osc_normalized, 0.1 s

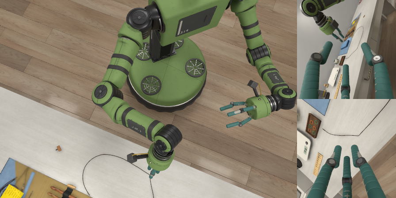R 585 -371 154, 32 -32 -89, -93 -30 -23, 23. L 510 -46 188, -11 -99 -3, -86 11 -50, 63. Camera 559 -385 1105, -23 10 -97, 38 92 1

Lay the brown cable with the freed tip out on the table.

done
